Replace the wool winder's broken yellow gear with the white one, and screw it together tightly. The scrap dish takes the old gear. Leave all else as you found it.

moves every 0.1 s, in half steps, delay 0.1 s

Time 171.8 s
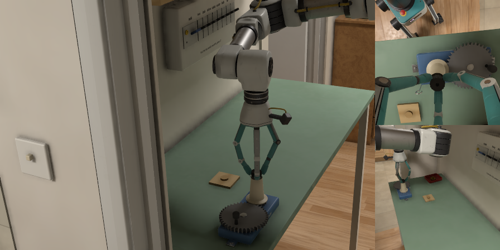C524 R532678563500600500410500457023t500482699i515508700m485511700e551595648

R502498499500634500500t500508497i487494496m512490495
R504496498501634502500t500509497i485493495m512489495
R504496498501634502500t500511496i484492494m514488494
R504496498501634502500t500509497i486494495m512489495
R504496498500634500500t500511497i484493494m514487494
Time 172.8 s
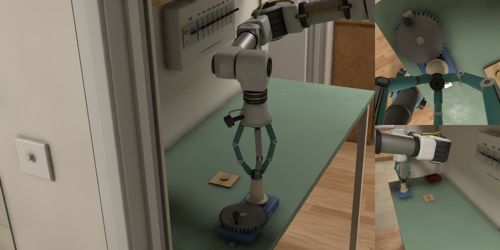C524 R531678563500600500506500600020t500483698i514508699m487509699e553601649

R503496496501634502500t500510497i485494495m512488495
R503496496500634500500t500508498i488495496m510489496
R503496496500634500500i487495495m511489495
R503496496500634500500t500510497i485493494m513488494
R503496496501632502500t500512496i484492494m515487493
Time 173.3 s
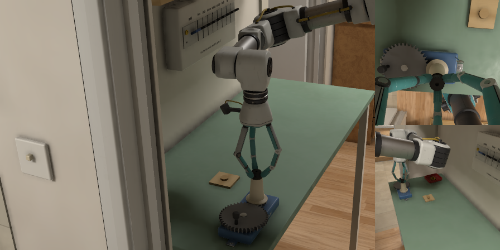C524 R532678563500600500587500549020t500483699i513508699m486508699e554605649

R503496496501632502500i483492493m516487492
R503496496501632502500t500513496
R503496496500634500500m516486493
R501496497500634500500
R501496497500634500500
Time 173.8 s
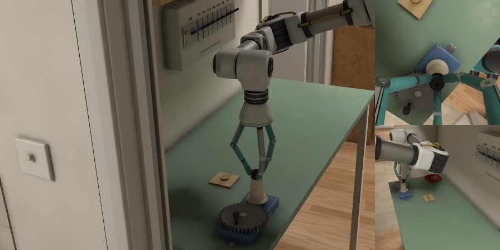C524 R532678563500600500589500454020t500483699i513508699m486508699e555611648

R501496497501634502500t500508497i489495496m510490495
R501496497501634502500t500509497i487494495m512489494
R501496497500626500500i488494496m511489495
R502496499500590500500t500510497i486493495m513488494
Rt500509498i488494496m511489495
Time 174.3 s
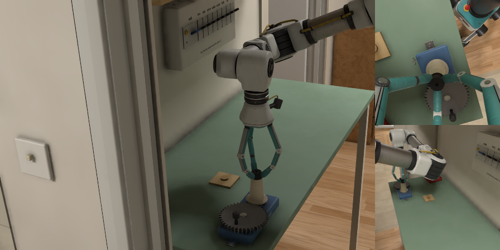C524 R532678563500600500513500401020t500483698i513508699m486508699e558617647

R502496499t500508498i489495496m510490495
hold
hold
R502496499500498500500t500504499i495497498m506495498
R502496499500492500500t500500501i500499500m501500500
R502496499500476500500t500499500i501500500m499500500
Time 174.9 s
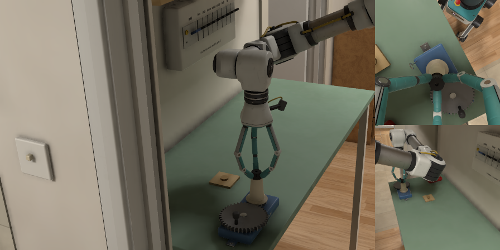C524 R532678563500600500501500400021t500483699i514508699m485508699e558619647

R502496499500454500500t500498500i501501500m499501500
R502498499500420500500t500498499i501501499m498501499
R504498498502390499500t500497500i502501500m498501500
R504498498500370500500t500496500i505502500m496502500
R503498496500362500500m496502501
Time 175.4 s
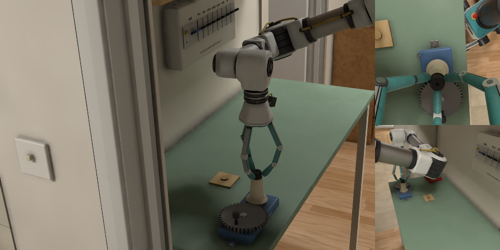C524 R532678563500600500550500413028t500479699i516511699m483510699e557616647

R504498498500360500500t500497500i504501500
R501498497500360500500
R502498499500360500500
R501498497500360500500
R502498499500360500500
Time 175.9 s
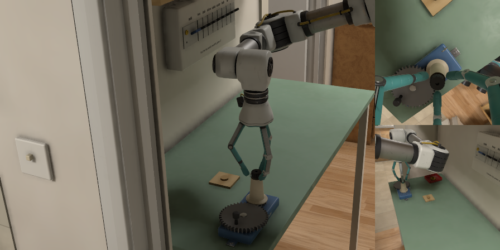C524 R532678563500600500600500499036t500475699i521512699m479512699e555609648

R504498498500360500500
R502498499500360500500
R502498499500360500500
R501498497500360500500
R501498497500360500500
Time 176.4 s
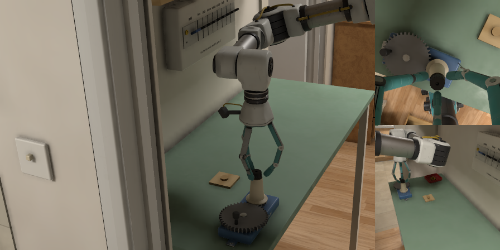C524 R532678563500600500552500586036t500475699i521512699m479512699e553604649

R503498496500360500500
R504498498500360500500
R504498498500360500500
R502498499500360500500
R502498499502360499500
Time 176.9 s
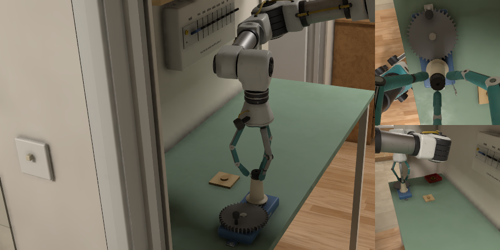C524 R532678563500600500452500588036t500475699i521512699m479512699e552600649

R501498497502360499500
R503498496499360498500
R501498497499360498500
R502498499500360500500
R502498499500360500500
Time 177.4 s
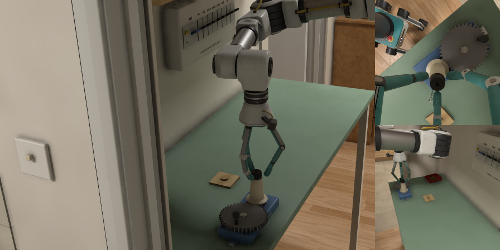C524 R531678563500600500400500503036t500475699i521512699m479512699e551596649

R504498498500360500500
R504496498500368500500
R501498497500406500500
hold
hold
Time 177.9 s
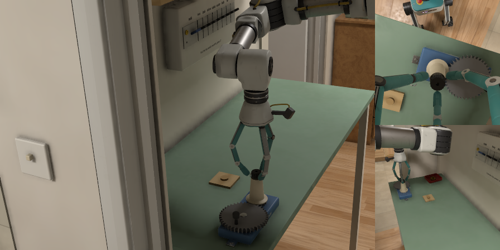C524 R531678563500600500436500423036t500475699i521512699m479512699e551593649

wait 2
Rt500502500i498499500m503499500
R504498498500504500500t500507500i493496500m507496500
R504498498500508500500t500511500i491495500m509495500
R504498498500518500500t500503500i496498499m505497499
R502498499500552500500t500506498i490495497m511494496
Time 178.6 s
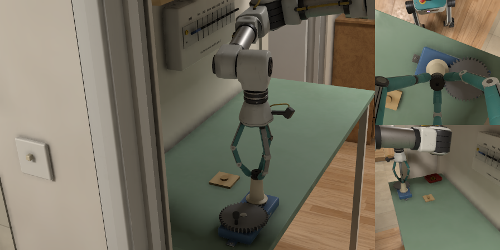C524 R531678563500600500437500422026t500480699i517510699m484509700e551593649

R502498499500592500500t500510496i485491494m516490493
R504498498502620499500t500508497i489494496m512491495
R504496498503630501500
R504496498501632502500t500508498i488494496m511489495
R504496498501634502500t500509497i486493495m513488494
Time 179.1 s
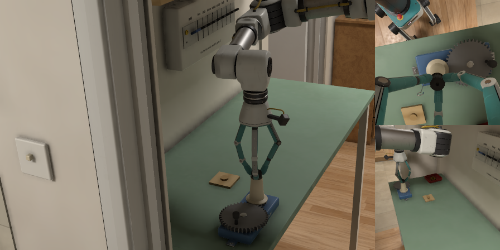C524 R531678563500600500403500475020t500483698i514508699m487510699e551595649

R504496498500634500500t500510496i485492494m514488493
R504496498500634500500t500511496i484491494m515487493
R504496498500634500500i483491493
R504496498501634502500e505512504
R504496498501634502500
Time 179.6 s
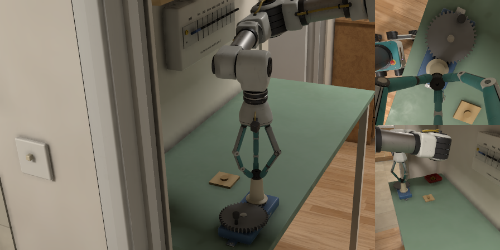C524 R531678563500600500426500567020t500483698i514508699m487509699e552599649

R503496496501632502500
R503496496500632500500
R503496496500634500500
R503496496500634500500m515486493
R503496496501634502500
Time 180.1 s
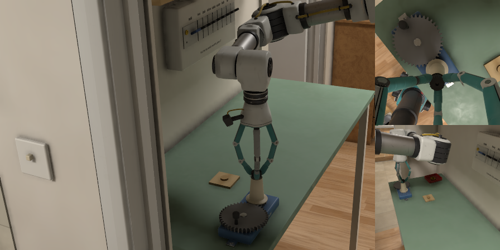C524 R531678563500600500516500599020t500483698i514508698m487509699e553602649

R503496496501634502500
R503496496501634502500
R503496496500634500500
R503496496500634500500
R501496497501634502500
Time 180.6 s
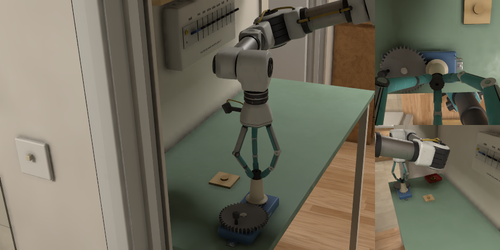C524 R532678563500600500587500549020t500483698i514508698m486508699e554607648

R501496497501632502500
R501496497501632502500
R501496497500634500500
R501496497500634500500e507520501
R502496499500634500500i484492494m514486493
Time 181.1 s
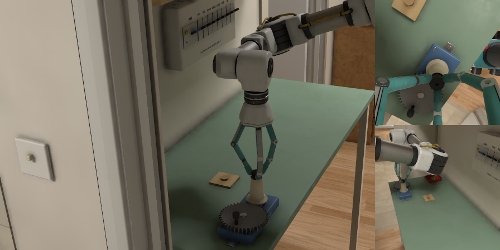C524 R532678563500600500584500446020t500483698i514508698m486508699e556613648

R502496499501634502500
R502496499501626502500
R502496499500590500500
Ri485491494m515486493
hold
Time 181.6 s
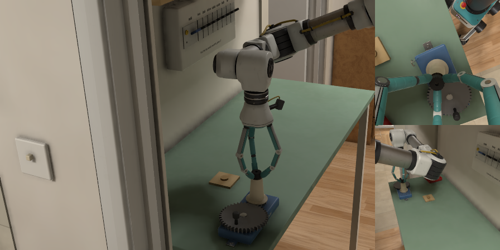C524 R532678563500600500507500400020t500483698i513508698m486508699e558618647

hold
R502496499503500501500
hold
hold
R502496499500498500500t500509498i489493496m511489495
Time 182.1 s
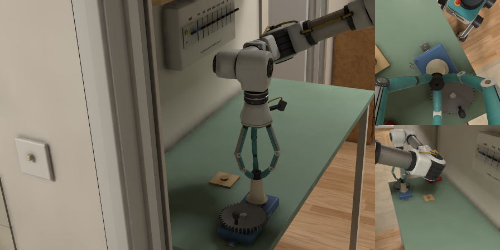C524 R531678563500600500500500400020t500483698i513508698m486508699e558618647

R503494501500492500500t500503499i496498499m504496499
R503496501500476500500t500499500i501500500m499500500
R502496499500454500500t500499500i501501500m499501500
R502496499500420500500t500498500i501500500m499501500
R502496499500388500500t500497500i502500500m499501500
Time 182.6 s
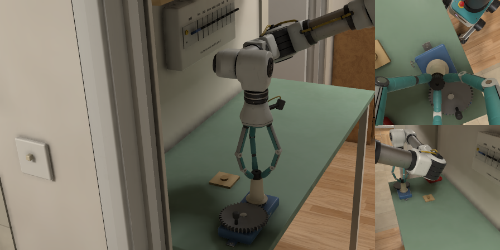C524 R531678563500600500508500400023t500482698i515510699m484509700e558617647

R501498497500368500500t500497500i503501500m497501500
R504498498500362500500
R503498496500360500500t500500499
R504498498500360500500t500499501i502501500m498502500
R503498496500360500500t500498501i502501500m498502500
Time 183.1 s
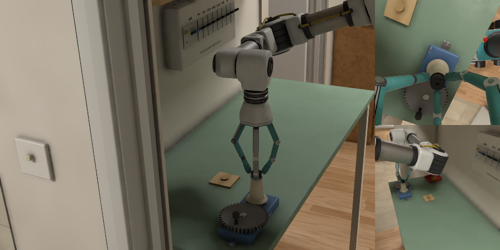C524 R531678563500600500586500449030t500479698i518511699m481510700e556611648

R502500499500360500500i502501500
R501498497500360500500t500498500
R502498499500360500500
R502498499500360500500i501500500
R504498498500360500500
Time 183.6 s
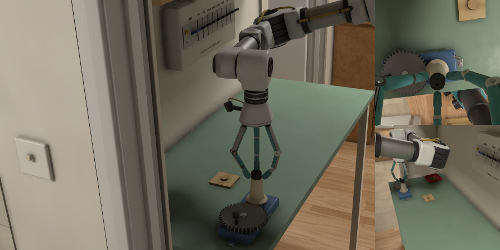C524 R531678563500600500587500549035t500476699i521512699m479512700e554606649

R504498498500360500500
R501496497500360500500
R501498497500360500500
R501498497500360500500
R504498498500360500500
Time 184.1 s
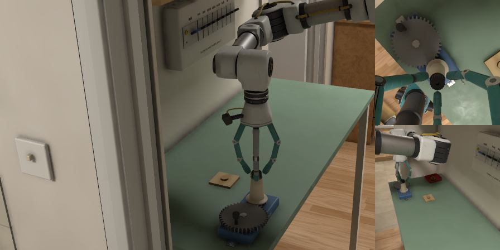C524 R531678563500600500502500600036t500475699i521512699m479512700e553601649

R504498498500360500500
R504498498500360500500
R501498497500360500500
R501498497500360500500
R502498499502360499500
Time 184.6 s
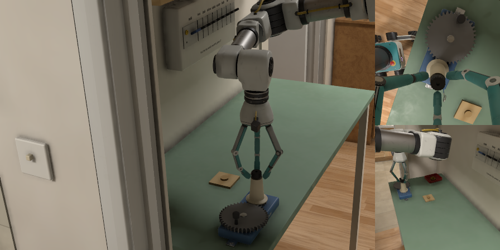C524 R532678563500600500415500552036t500475699i521512699m479512700e552597649

R504498498502360499500
R503498496502360499500
R501498497500360500500
R501496497500368500500
R502498499500406500500
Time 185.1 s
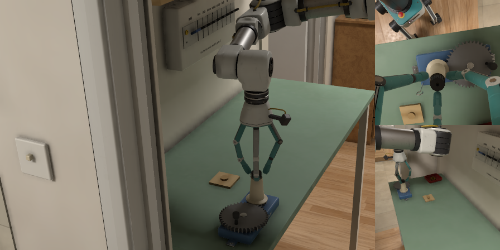C524 R532678563500600500412500453036t500475699i521512699m479512700e551594648

R504498498500450500500
hold
hold
R502498499
Rt500501501i498499501m503499500
R502498499500502500500t500507501i493496501m507496500
